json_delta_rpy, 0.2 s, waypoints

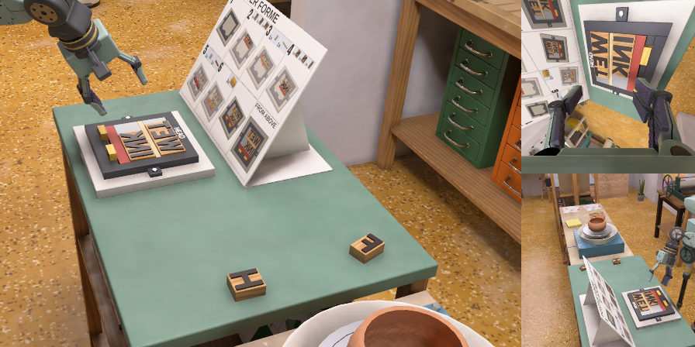R 558 170 158, 45 24 -86, -89 8 -45, 83. Base. Camera 253 -916 713, 41 73 -55, 88 -47 4

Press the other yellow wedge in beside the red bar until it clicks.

{"arm": {"position": {"x": 9.6, "y": 7.0, "z": 11.7}, "rotation": {"roll": 5.0, "pitch": -8.4, "yaw": -0.8}, "grip": 0.75}, "base": {"forward": -0.2, "left": 0.0, "turn_left": 0.0}}
